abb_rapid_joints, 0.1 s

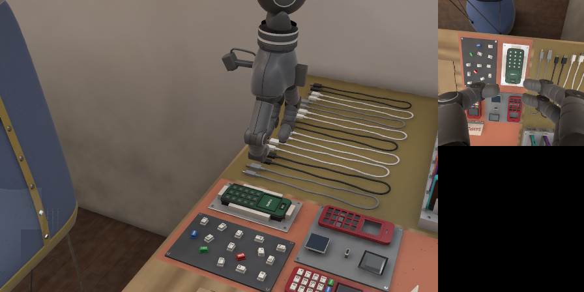R joints 131 -1 -101 107 -65 36 115, 526 237 140, -1 0 -100, 5 100 0, 40, tips 0 -32 159, 15 31 160, -15 31 160. Torso joints 484. Camera 709 -463 573, -31 80 -52, 93 37 1
MoveAbsJ [131.3,-0.6,-100.6,107.5,-65.4,36.3,114.8], vmax, fine, tool0;
g_MoveTo 39.8;
Set_thumb [0.0,-31.8,158.8];
Set_index [15.2,30.5,160.2];
Set_middle [-15.2,30.5,160.2];
Set_torso [483.5];

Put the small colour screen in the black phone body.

MoveAbsJ [131.0,1.3,-103.7,106.0,-65.7,35.8,110.3], vmax, fine, tool0;
g_MoveTo 40.1;
Set_thumb [0.0,-32.0,158.9];
Set_index [15.2,30.9,160.0];
Set_middle [-15.2,30.9,160.0];
